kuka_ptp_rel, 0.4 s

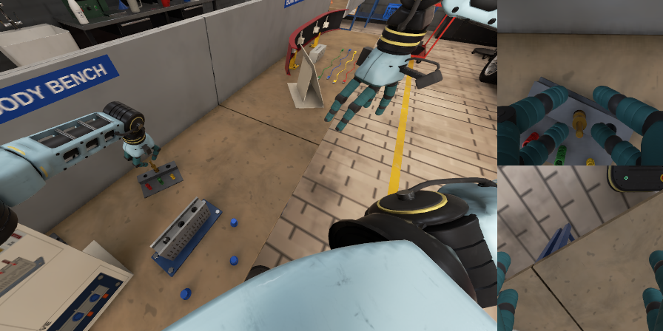R joints 34 121 -15 116 -57 98 105, 314 -421 328, 0 0 -100, 0 100 0, 112, tips 19 -66 131, 19 66 131, -19 66 131, -19 -66 131. L joints 93 13 -110 56 -97 70 -12, 651 131 95, 30 17 -94, 51 -86 0, 20, tips 19 18 131, 19 -18 131, -19 -18 131, -19 18 131. Torso joints 697. Base. Camera 120 -35 569, 55 -27 -79, -45 -90 0

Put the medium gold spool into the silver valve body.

L: PTP_REL {A1 0.06, A2 0.11, A3 -0.03, A4 0.27, A5 -0.04, A6 0.01, A7 0.16}
L: GRIP(2.3)
L: SET_thumb({thumb_x 0.0, thumb_y -7.7, thumb_z 0.1})
L: SET_index({index_x 0.0, index_y 6.0, index_z 0.0})
L: SET_middle({middle_x 0.0, middle_y 6.0, middle_z 0.0})
L: SET_ring({ring_x 0.0, ring_y -6.0, ring_z 0.0})
